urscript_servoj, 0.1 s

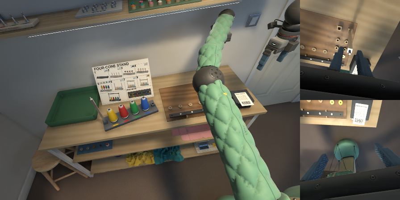R joints 148 48 -119 118 -51 90 -120, 580 -213 424, 0 0 -100, 0 -100 0, 110. L joints 108 -8 -99 44 110 -95 36, 922 -244 301, 0 0 -100, -27 -96 0, 30. Torso joints 573. Base. Camera 271 464 855, 64 -19 -75, -39 -91 -11
servoj([2.5789, 0.8438, -2.0777, 2.0612, -0.8918, 1.5634, -2.0974]) # right
rq_move(0) # right
servoj([1.8877, -0.1427, -1.7276, 0.7717, 1.9268, -1.6506, 0.6355]) # left
rq_move(186) # left
set_torso([0.573])
set_base([0.000, 0.000, 0.0000])

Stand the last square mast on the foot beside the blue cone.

servoj([1.8822, -0.1384, -1.7275, 0.7815, 1.9225, -1.6450, 0.6403]) # left
